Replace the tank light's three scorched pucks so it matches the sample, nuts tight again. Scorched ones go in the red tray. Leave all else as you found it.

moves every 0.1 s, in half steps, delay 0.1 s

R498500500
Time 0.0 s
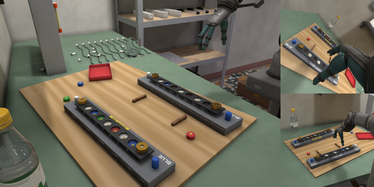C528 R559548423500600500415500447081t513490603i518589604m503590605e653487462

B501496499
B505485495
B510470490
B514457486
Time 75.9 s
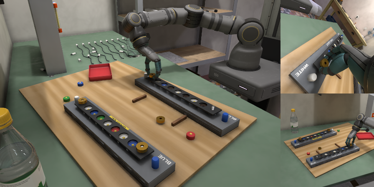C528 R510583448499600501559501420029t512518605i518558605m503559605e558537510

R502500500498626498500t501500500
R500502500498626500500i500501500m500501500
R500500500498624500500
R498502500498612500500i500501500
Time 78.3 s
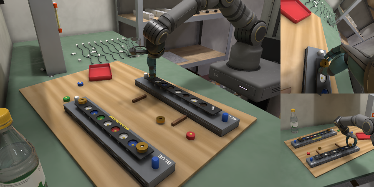C528 R510583449500600500510500600033t513516605i518562605m503562605e572515466

hold
hold
R498498500500496500500t500506500i500495500m500495500
R498498500500492500500
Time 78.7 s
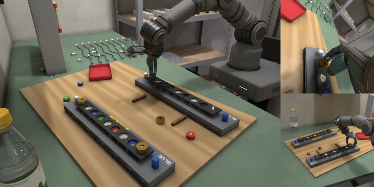C528 R510583449500600500514500599033t513516605i518562605m503562605e571516465

R498498500500482500500i500495500m500495500
R498500500500470500500t500500499i500495500m500495500
R498500502500444500500t500499500i500495500m500495500
R498498500500420500500t500503500i500499500m500499500e538446530
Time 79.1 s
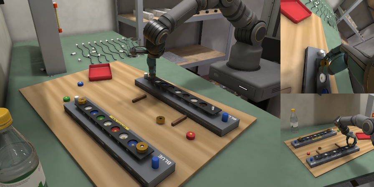C528 R510583449500600500501500600024t513520604i518556606m503556606e573514466

R500498500500396500500t500509499i500498499m500499499
R500498498500382500500t501514497i500496498m501498498
R500498500500374500500t501514496i500494498m501497498
R500498500500372500500m501496498
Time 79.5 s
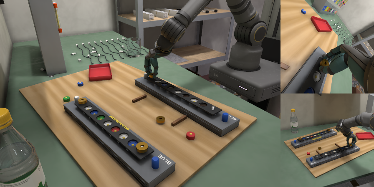C528 R510583448500600500440500580022t513521605i518555605m503556605e581503472

R500498502500372500500
R500498502500374500500t500512497i499494498m500496499
R500498502500386500500
R500500502498400500500
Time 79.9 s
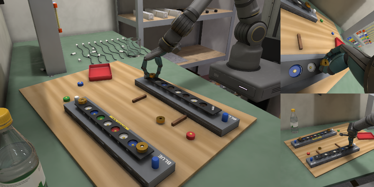C528 R510583448501600501401500512021t514522604i518555605m504556605e591494481

R498500502498414500500e488500565
R498502502498424500500
R498500502500432500500
R498500502498434498500
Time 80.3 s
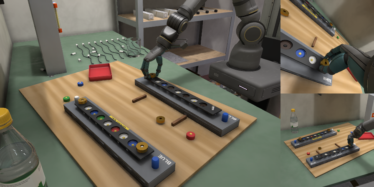C528 R510583448500600501409500459021t514522604i518556605m503556605e591493492

R498500500498434498500
R498500502498432498500
R498498502498426498500
R498498502498414498500e437614598
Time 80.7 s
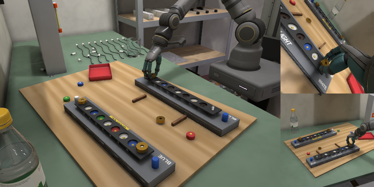C528 R511583448499600501434500425021t513522604i517556605m503556605e583501510

R498498502498398496500
R498498502498384498500
R498500502500376498500
R498500502500372498500
